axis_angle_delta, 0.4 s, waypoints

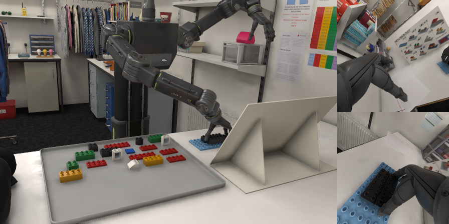R 566 26 34, -15 5 -99, 19 98 2, 81, tips 13 -15 101, 17 89 104, 3 89 106, -10 82 102, -23 82 89. L 499 299 424, 0 0 -100, -100 0 0, 81, tips 13 10 103, 18 -89 104, 3 -89 105, -11 -90 102, -24 -88 86. Base. Camera 1326 -808 471, -76 58 -29, 59 81 5

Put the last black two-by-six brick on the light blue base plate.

right position: 0.0 0.0 -0.5; rotation: -0.49 -0.58 -0.64 0.1; gripper: 7.5; thumb: 0.0 2.9 0.4; index: 0.0 -1.8 0.4; middle: 0.0 -1.2 0.1; ring: 0.0 0.0 0.0; little: 0.0 0.0 0.0
left position: 0.0 0.0 0.0
base: 0.0 0.0 0.0
